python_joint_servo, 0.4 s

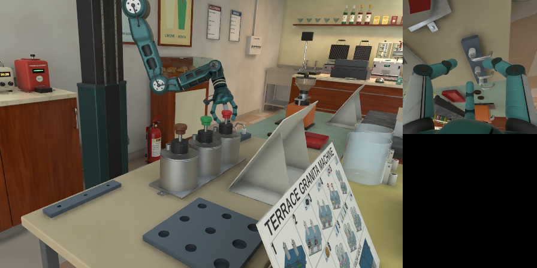R joints -21 12 104 -35 -95 -102, 494 103 922, 20 17 -97, -47 88 6, 58, tips 0 -37 152, 33 19 152, -32 19 152. Torso joints 759. Base. Camera 855 -1142 1246, -35 89 -29, 93 38 5
arm.servo_j([-0.359, 0.214, 1.807, -0.608, -1.666, -1.772])
arm.gripper.move(0.058)
arm.move_thumb(0.000, -0.037, 0.152)
arm.move_index(0.033, 0.019, 0.152)
arm.move_middle(-0.032, 0.019, 0.152)
torso.move(0.759)
base.move(0.000, 0.000, 0.000)

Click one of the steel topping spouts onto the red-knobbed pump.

arm.servo_j([-0.351, 0.198, 1.763, -0.600, -1.609, -1.742])
arm.gripper.move(0.053)
arm.move_thumb(0.000, -0.032, 0.152)
arm.move_index(0.029, 0.017, 0.152)
arm.move_middle(-0.028, 0.017, 0.152)
